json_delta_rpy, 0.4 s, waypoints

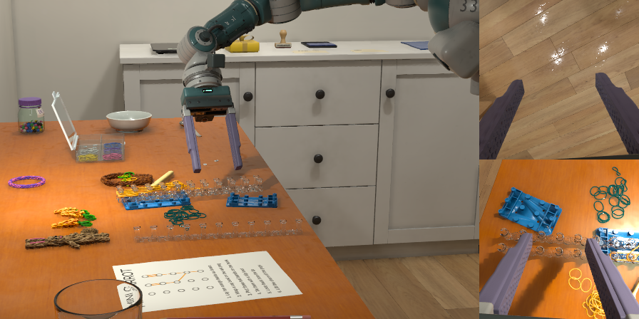R 440 -324 55, 37 49 -79, 79 -61 0, 59. L 392 299 40, 4 -4 -100, -92 -38 -3, 80. Camera 1455 477 396, -78 -58 -25, -60 80 0

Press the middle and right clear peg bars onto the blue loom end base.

{"right": {"position": {"x": -0.1, "y": -2.1, "z": -7.6}, "rotation": {"roll": -0.1, "pitch": -0.2, "yaw": 0.2}}, "left": {"position": {"x": -0.2, "y": 0.1, "z": 0.0}}}
